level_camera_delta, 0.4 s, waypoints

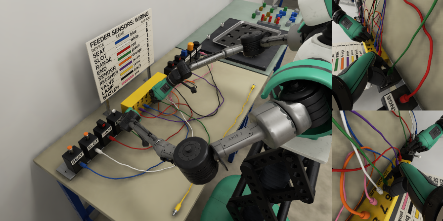R -63 778 919, -47 71 52, -55 23 -80, 5, tips 15 34 124, 16 64 125, 7 45 62, -10 43 56, -22 41 51. L -188 779 727, -62 73 28, -55 -15 -82, 10, tips 16 -30 124, 15 -65 125, 7 -45 64, -10 -42 57, -22 -41 51. Base. Camera 840, 0 69 73, 100 1 0

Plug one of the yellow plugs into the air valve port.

R503496496499500499501t500498500i500500500m500500502r500500501l500499502 L503496498500500500503t500503500i500497500m499501506r500501506l501501505 B500499500
